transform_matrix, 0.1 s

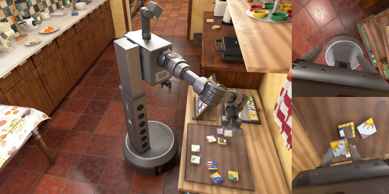R 215 -646 788, 0 1 -100, -70 71 0, 49. L 294 116 643, 0 0 -100, 0 -100 0, 110. Base. Camera -652 -1136 1826, 39 68 -63, 83 -55 -7
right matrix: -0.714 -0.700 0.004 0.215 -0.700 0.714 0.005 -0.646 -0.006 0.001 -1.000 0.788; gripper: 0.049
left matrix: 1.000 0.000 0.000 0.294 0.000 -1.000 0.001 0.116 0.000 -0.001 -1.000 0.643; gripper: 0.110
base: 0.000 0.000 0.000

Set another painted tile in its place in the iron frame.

right matrix: -0.432 -0.902 0.002 0.281 -0.902 0.432 0.006 -0.634 -0.007 0.001 -1.000 0.788; gripper: 0.039
left matrix: 1.000 0.000 -0.001 0.294 0.000 -1.000 0.000 0.116 -0.001 0.000 -1.000 0.643
